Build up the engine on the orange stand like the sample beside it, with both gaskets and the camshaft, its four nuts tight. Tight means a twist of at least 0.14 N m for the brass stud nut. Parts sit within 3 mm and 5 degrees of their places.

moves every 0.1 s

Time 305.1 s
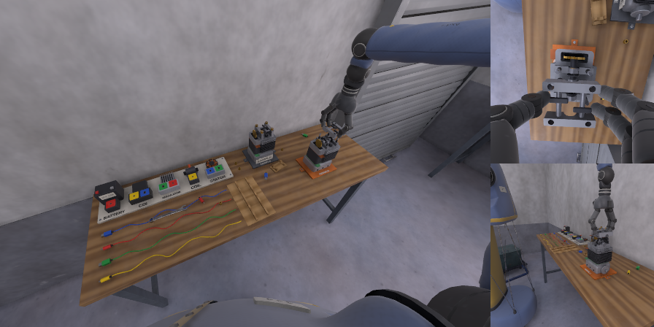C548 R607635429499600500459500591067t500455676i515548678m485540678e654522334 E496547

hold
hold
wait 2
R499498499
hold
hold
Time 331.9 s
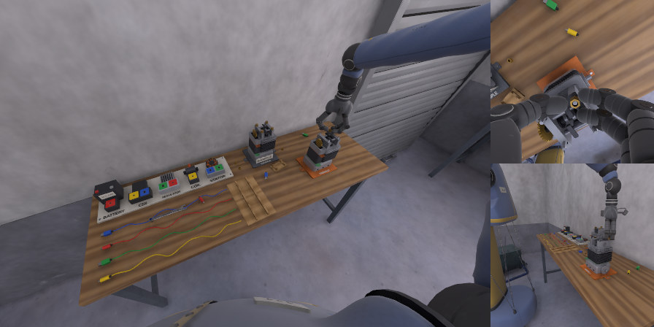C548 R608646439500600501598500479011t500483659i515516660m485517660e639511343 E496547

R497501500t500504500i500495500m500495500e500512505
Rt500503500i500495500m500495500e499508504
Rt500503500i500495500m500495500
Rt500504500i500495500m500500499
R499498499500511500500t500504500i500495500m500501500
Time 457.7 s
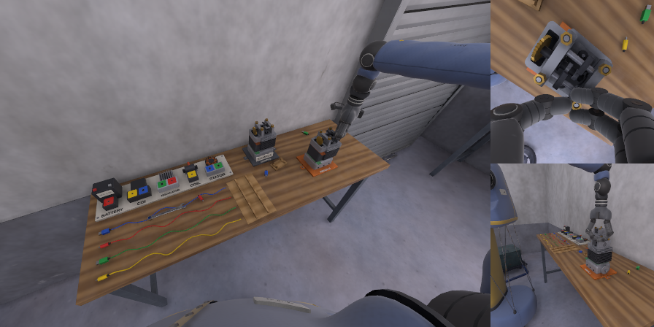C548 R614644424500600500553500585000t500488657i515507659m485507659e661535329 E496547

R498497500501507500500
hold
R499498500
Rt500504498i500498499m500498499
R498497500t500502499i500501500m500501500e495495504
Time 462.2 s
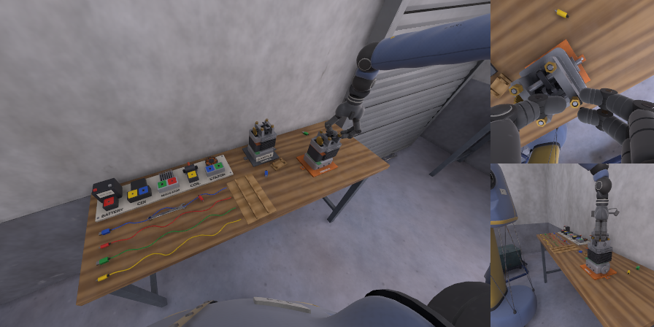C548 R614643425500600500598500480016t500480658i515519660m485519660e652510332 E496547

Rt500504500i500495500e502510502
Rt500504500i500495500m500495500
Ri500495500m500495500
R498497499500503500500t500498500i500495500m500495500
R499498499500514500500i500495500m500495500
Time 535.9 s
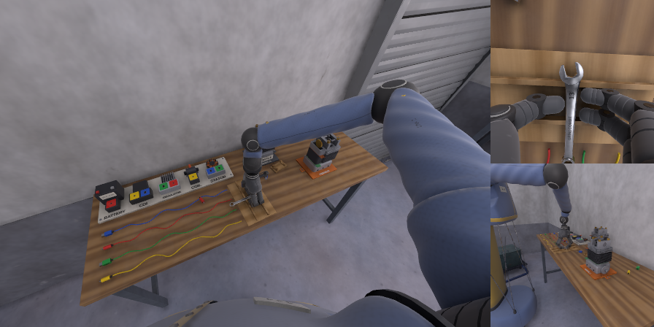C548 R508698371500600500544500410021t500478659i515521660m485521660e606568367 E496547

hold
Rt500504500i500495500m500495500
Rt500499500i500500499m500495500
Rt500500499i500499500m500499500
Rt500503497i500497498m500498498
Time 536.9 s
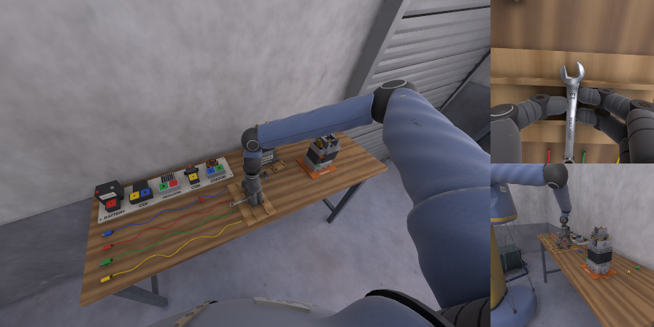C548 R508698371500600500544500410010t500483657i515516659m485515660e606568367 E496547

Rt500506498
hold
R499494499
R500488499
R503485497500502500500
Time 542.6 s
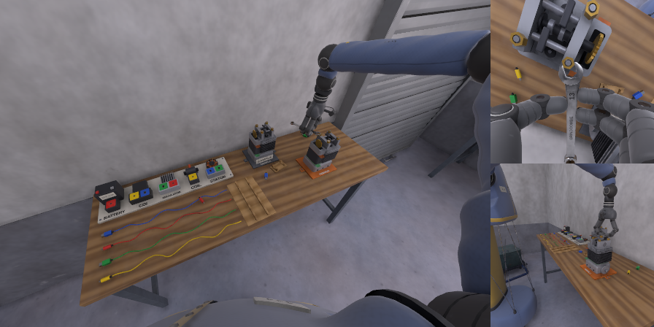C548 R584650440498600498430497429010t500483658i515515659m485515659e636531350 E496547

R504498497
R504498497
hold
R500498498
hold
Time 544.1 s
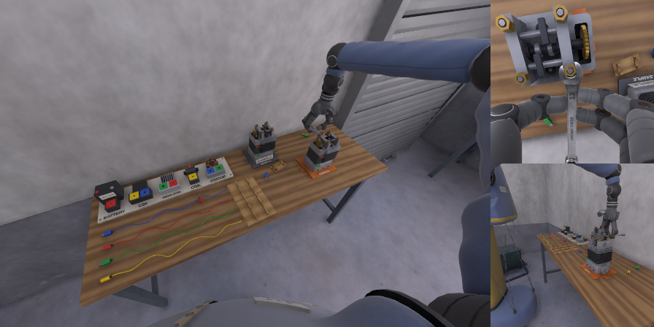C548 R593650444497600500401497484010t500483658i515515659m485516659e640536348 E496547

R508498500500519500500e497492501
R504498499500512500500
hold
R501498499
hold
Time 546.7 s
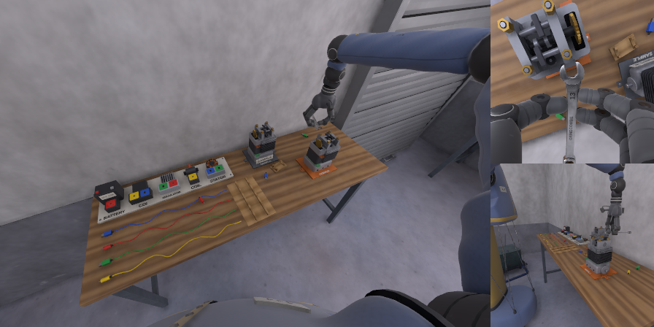C548 R594644448497600500400497503010t500483658i515515660m485515659e638531349 E496547

R534487484500531500500e522495483
R542492480500537500500e526496479
R544494479500539500500e528504478
R545498479499540500500e528512478
R542502480499538499500e525513479
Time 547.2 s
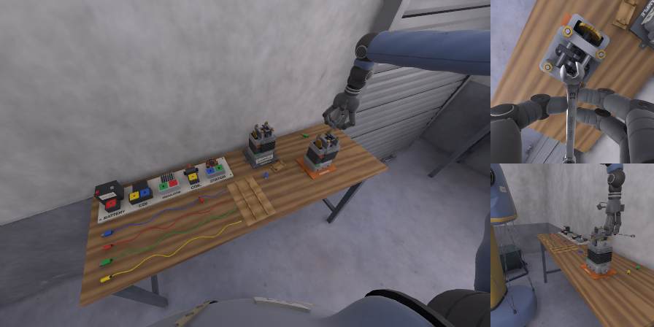C548 R614640440497600502421496561010t500483658i515515660m485515659e654530336 E496547

R534506484500532499500e519513484
R526508488500526499500e513512489
R515509492500517500500e506510496
R506509496500509500500
R500505498
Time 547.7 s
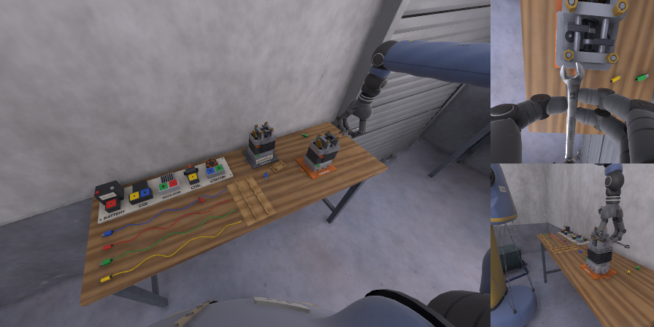C548 R629645434498600502459497591010t500483658i515515660m485515659e661535329 E496547

hold
R499497499500500499500
hold
R499498498501501500500
R500498496501504500500e500500500
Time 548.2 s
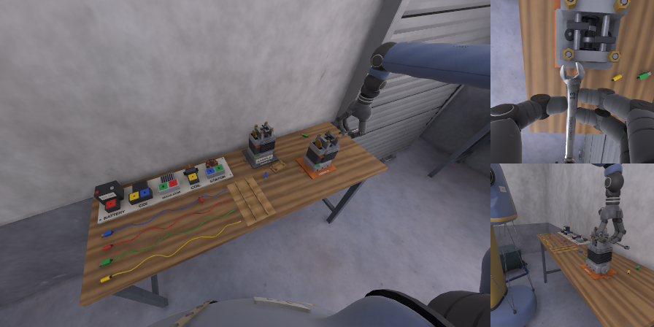C548 R630647433499600503461497592010t500483658i515515660m485515659e661535329 E496547

R501498495500508500500e499496500
R501498494500509500500e500496499
R501498493500510500500e501499499
R501499493500510500500
R501499494500510500500
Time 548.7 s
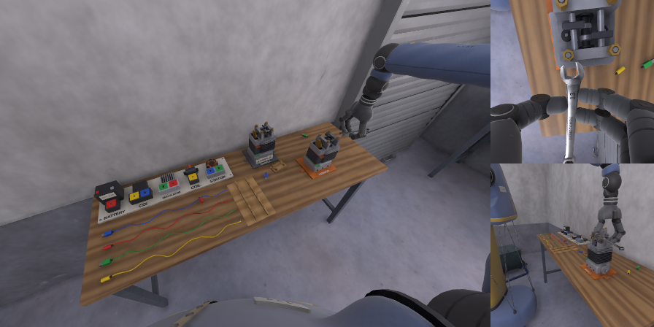C548 R630647431499600503475497597010t500483658i515515660m485515659e663533327 E496547

R501499493500510500500
R500499493500510500500
R500498493500510500500
R500498494500510500500
R500498494500510500500
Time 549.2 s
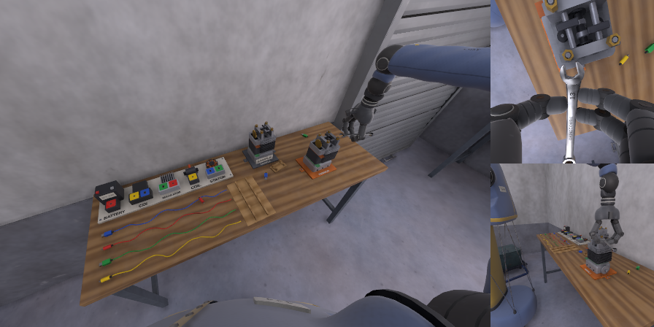C548 R631647428499600503496497600010t500483658i515515660m485515659e665535325 E496547

R499500495500507499500
R499502497
R498502498
R499502499
R499502499
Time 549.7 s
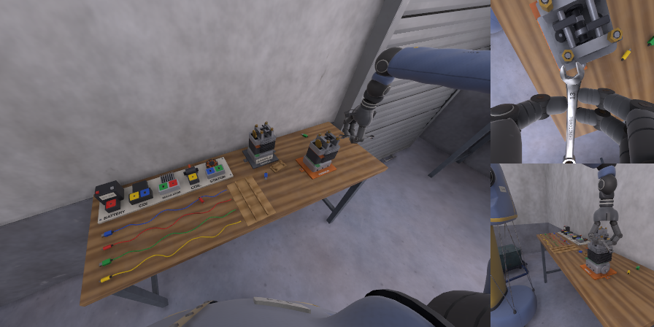C548 R631649427500600503503497600010t500483658i515515660m485515659e666536324 E496547

R499501499
R498499498
R496498497
R496498497
hold
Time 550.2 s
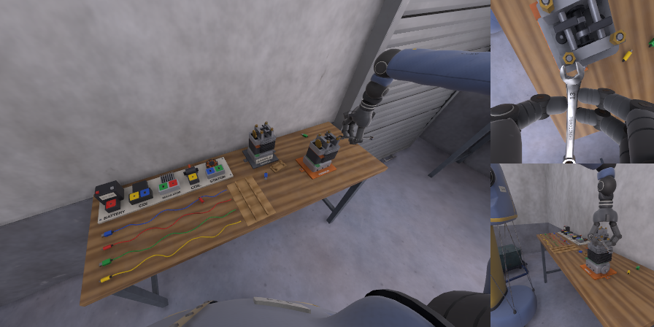C548 R631650426500600503503497600010t500483658i515515660m485515659e666537324 E496547

R498498500500499500500
R497498502500498500500
R497498504500495500500e493498508
R497498505500491500500
R497497504500489500500
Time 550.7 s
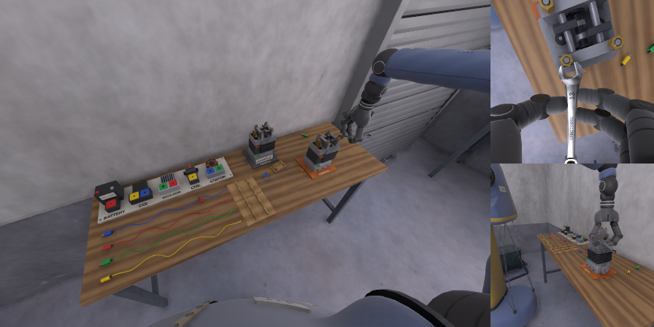C548 R630650428500600503496497600010t500483658i515515659m485515659e664536326 E496547

R497497504500489500500
R497498504501490500500
R496498502501492500500
R495498499500495500500
R495498497
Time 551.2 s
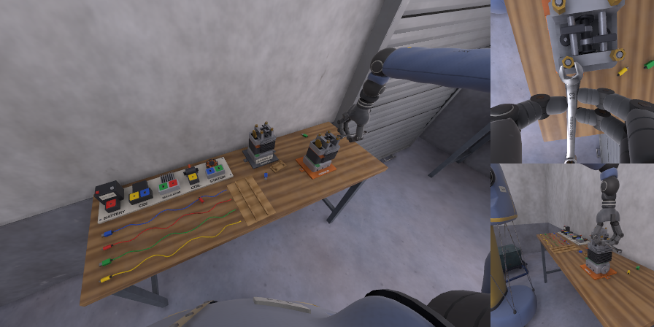C548 R628650430499600503478497597010t500483658i515515659m485515659e663535328 E496547

R495498495
R495498495
R496497496
R497498497
hold
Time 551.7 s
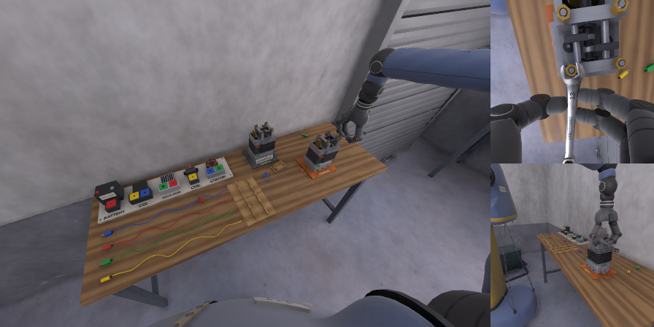C548 R627650429499600503478497597010t500483658i515515659m485515659e663535327 E496547

hold
R499497499500501500500
R500497496500508499500
R500498492500516499500e502503498
R500498490500520500500e503503497
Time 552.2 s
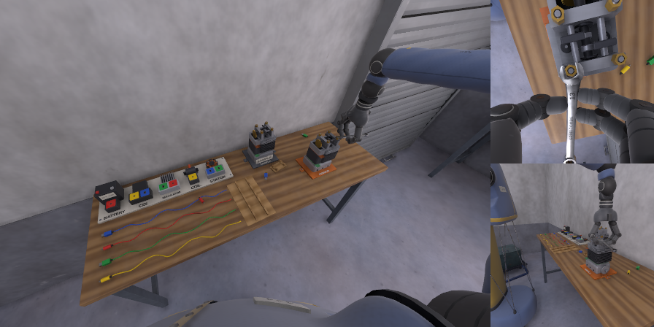C548 R627650428500600503486497599010t500483658i515515659m485515659e664535326 E496547

R500498490500520500500e504505496
R499498490500520500500e505506495
R498499489500521500500e505506495
R497498490500520500500e504505496
R497498490500520500500e503504497
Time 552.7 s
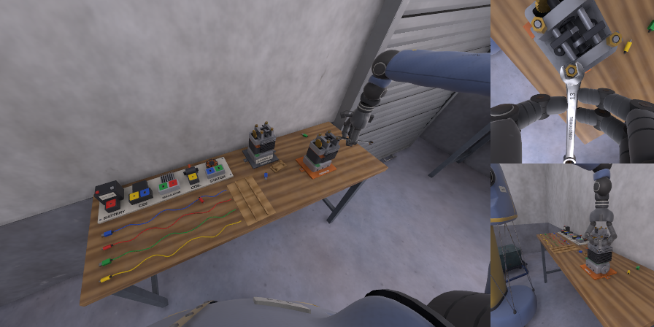C548 R627650422501600503529497596010t500483658i515515659m485515659e667537323 E496547

R496498490500520500500
R496498491500519500500
R497498494500512500500
hold
R498498498
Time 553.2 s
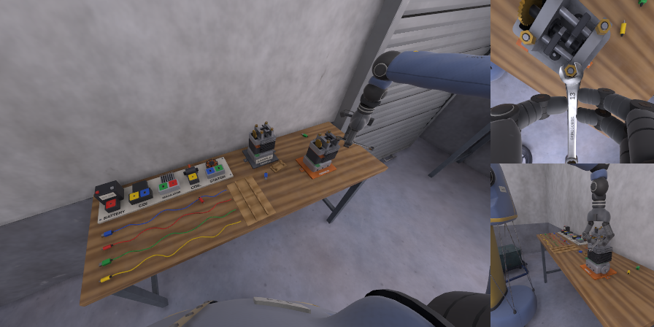C548 R626650420501600503553497585010t500483658i515515659m485516659e668538321 E496547

hold
R499498498500499499500
R500498499500495499500
R500498501500492500500
hold
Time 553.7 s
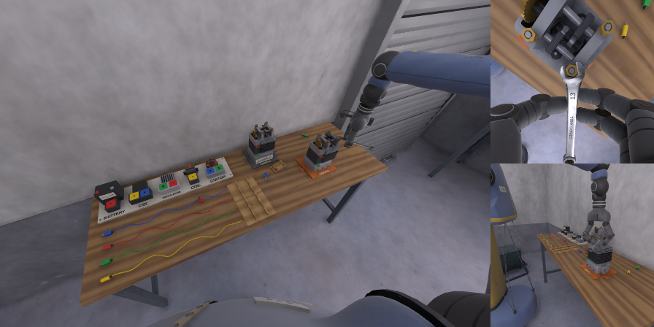C548 R626650420502600502549497587010t500483658i515516659m485515659e668538321 E496547

R501498499500498500500
R503498499
R505497498
R506497497
R506498498
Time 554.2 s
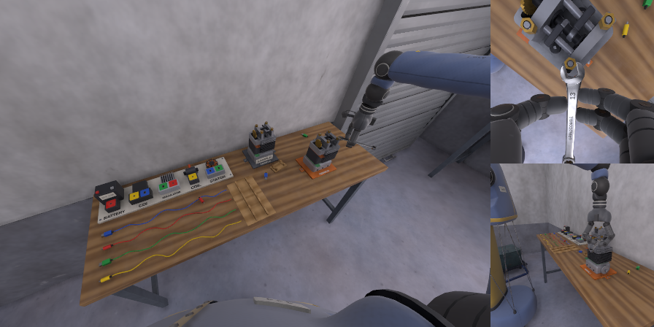C548 R629650420501600502546497589010t500483658i515516660m485515659e669538320 E496547

R506498498
R506498498
R505498498
R503498498
hold
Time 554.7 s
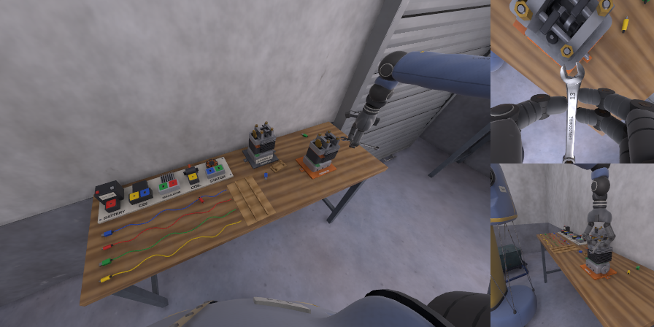C548 R632650419501600502546497589010t500483658i515516659m485515659e670539319 E496547

hold
hold
R499490499501499500500e498490501
R498482498500497500500e497481500
R492478496500494500500e496485502
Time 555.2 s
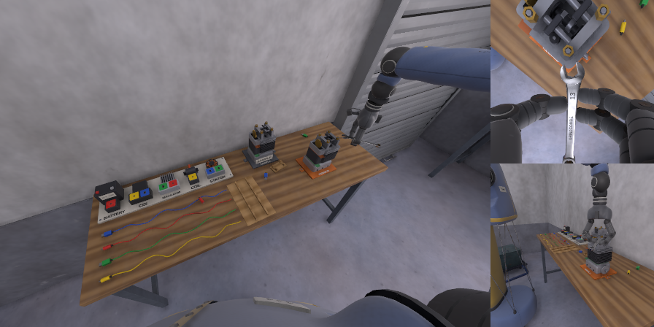C548 R632646419501600503544497590010t500483658i515516659m485515659e670534318 E496547

R485480494500490499500e497491502
R476485491500486499500e496494504
R466490489499482500500e495494505
R454495486499477500500e492495509
R446499483499473500500e490496512
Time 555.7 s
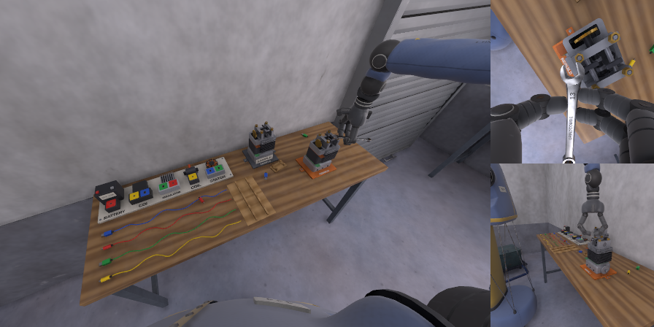C548 R613640414501600503510497599010t500483658i515516659m485515659e668529320 E496547

R441502481499471500500e488498515
R439504481499470500500e485498518
R440507481499469501500e482497520
R440509480499469501500e480499522
R440510480499469501500e479502523
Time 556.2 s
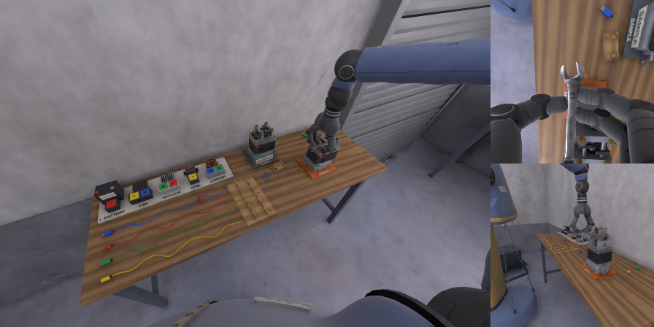C548 R584644404500600502458498591010t500483658i515516659m485515659e658527330 E496547

R440511481500470501500e475501525
R441511482500470500500e471500527
R440512481499469500500e469501528
R440513480499469501500e466503528
R441513482500470501500e463504528
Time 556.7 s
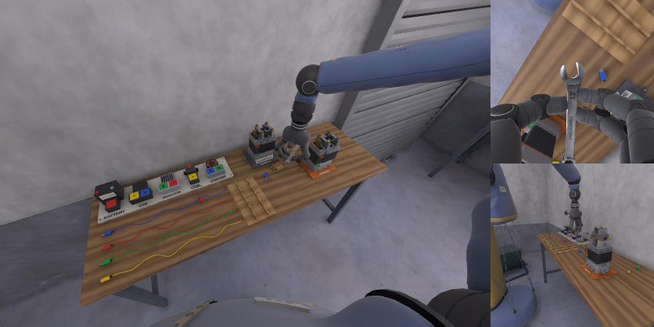C548 R552652394499600501415499552010t500483658i515516659m485515659e641526346 E496547

R441513482500470500500e459504529
R441514481500469500500e457505528
R442514481500470501500e456508526
R444514482500471501500e458516524
R444514482500471500500e457516523
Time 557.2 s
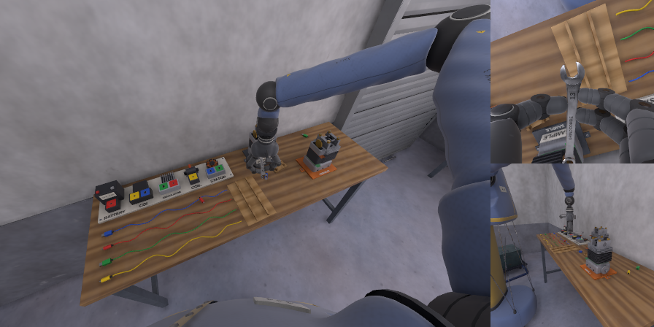C548 R520660384500600501400500496010t500483658i515516659m485515659e616529362 E496547

R443515482500470500500e450512522
R441515482500469500500e447508520
R441516481500470500500e445509518
R443516481500470500500e444510515
R443516482500470501500e444511512
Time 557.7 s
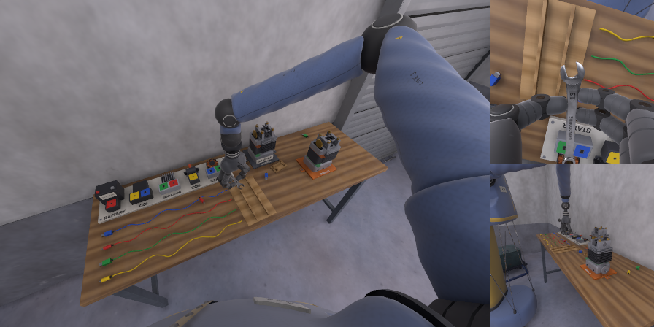C548 R486671373500600500422500437010t500483658i515516659m485515659e584534372 E496547

R442517482500470501500e441511509
R443517482500470500500e439510506
R443518482500470500500e440510503
R442518482501469501500e440512500
R443518482501469501500e441512497
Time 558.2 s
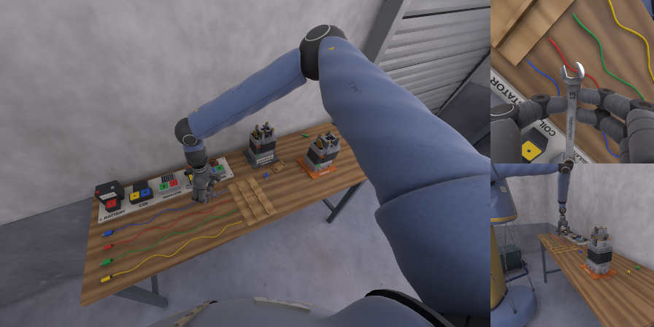C548 R454682364501600500471500404010t500483658i515516659m485515659e549539375 E496547

R443519481500470501500e438512493
R444520481500470501500e437511489
R445520482501470501500i500494497m500494497
R450519485501473501500
R457517487501477501500e461520489
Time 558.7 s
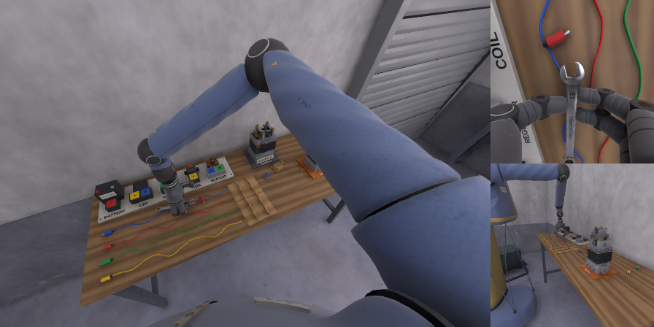C548 R428692356501600500521500402010t500483658i515515659m485515659e516544369 E496547

R469515490500483501500e478527494
R482513493500489501500e491528497
R493511496501494501500e497523500
R498507499
R500504499
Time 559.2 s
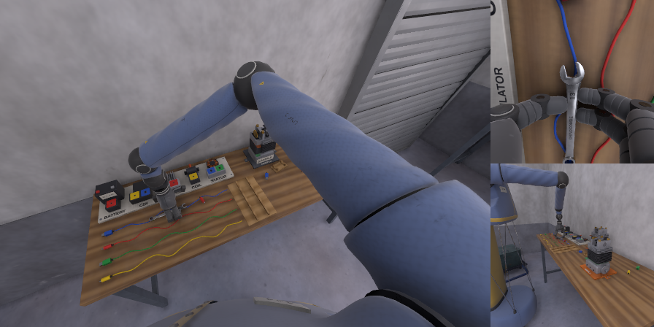C548 R418700353500600501539500408010t500483658i515515659m485515659e509556366 E496547

R500500499500500500500
hold
hold
R500499499t500503499i500497499m500497499
Rt500501500i500499500m500499500
R500498499t500499500i500501500m500501500
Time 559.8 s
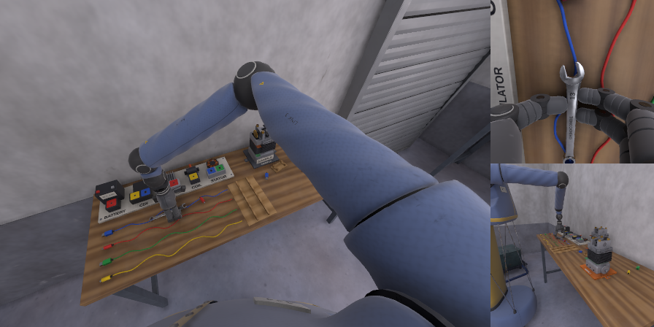C548 R418700353500600500539500408010t500483658i515516660m485515660e509556366 E496547

R500497499t500497500i500503500m500503500
R500491499t500496499i500504499m500504499
R500484499t500492501i500508500m500507500
R500474500t500485501i500515500m500515500
R500464500t500483506i500521511m500522511
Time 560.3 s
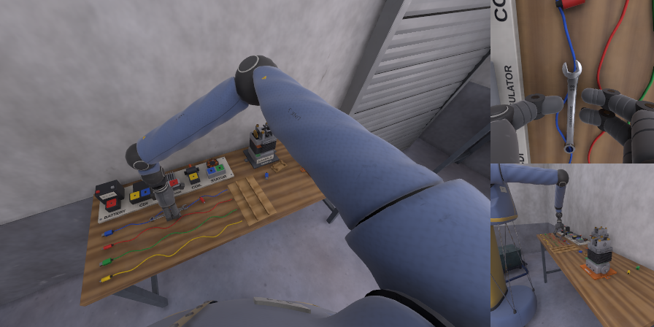C548 R418693352500600501539500408027t500474659i515524660m485523660e510552367 E496547

R501454499t500480515i500525518m500525518
R500447499t500481516i500519516m500519516e507463500
R500445499
R499444499i500504502m500504502
R499443499i500501501
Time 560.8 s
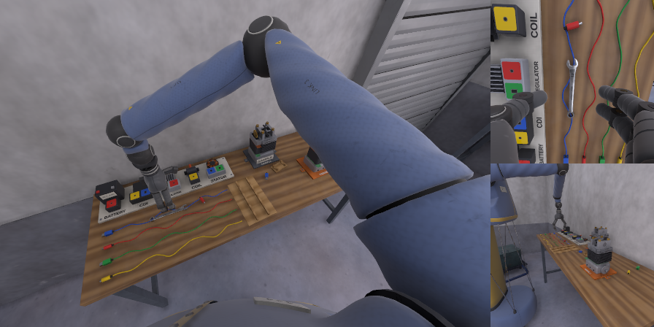C548 R418668352500600501540501408078t500450676i515550677m485549678e515532367 E496547

R499443499
R499445499t500499499
R500447499t500499500e508466494
R500453499e506469493
R499462499
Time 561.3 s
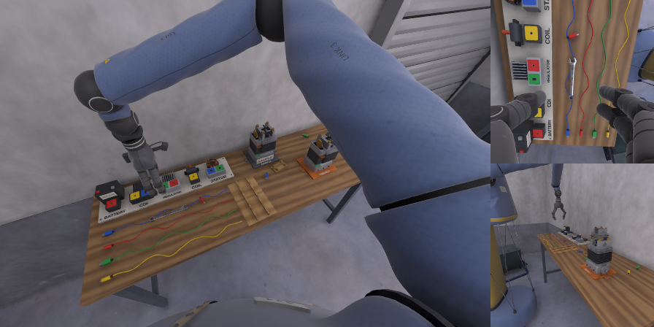C548 R418638352500600501540501408080t500448676i515551678m485550678e520513364 E496547

R499474499
R499483499
R499492499
hold
R500499499
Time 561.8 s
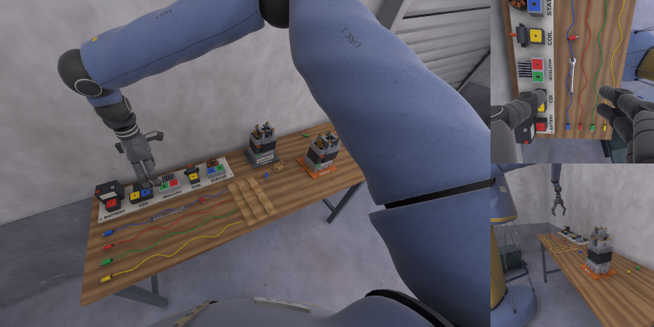C548 R418628352500600500540500408080t500448677i515551678m485550678e521508363 E496547

hold
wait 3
R500500499
hold
hold
hold
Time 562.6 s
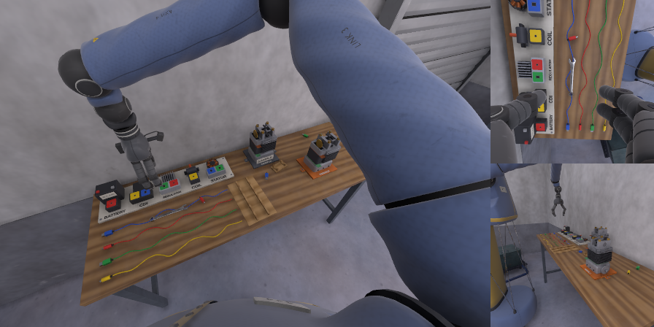C548 R418628352500600500540500408080t500448677i515551678m485550678e521508363 E496547

hold
hold
hold
hold
hold
